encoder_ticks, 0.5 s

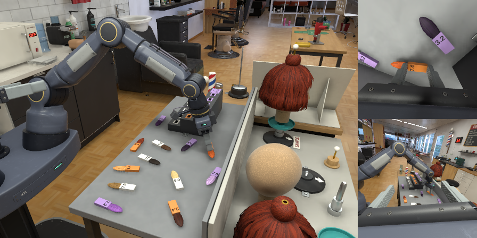R joints 40 -13 26 126 76 79 47, 342 -88 358, 29 95 -7, 93 -27 24, 110. L joints 5 49 -6 69 -21 47 25, 642 311 31, 24 5 -97, -39 92 -5, 46. Torso joints 467. Base. Camera 836 -460 559, -32 82 -48, 93 36 -2
2499,1903,2347,3485,2910,2944,2587,110,2102,2602,1975,2828,1813,2578,2329,46,467,0,0,2048

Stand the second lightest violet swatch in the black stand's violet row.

2499,1904,2348,3484,2910,2943,2587,110,2092,2577,1962,2910,1803,2525,2351,60,467,0,0,2048
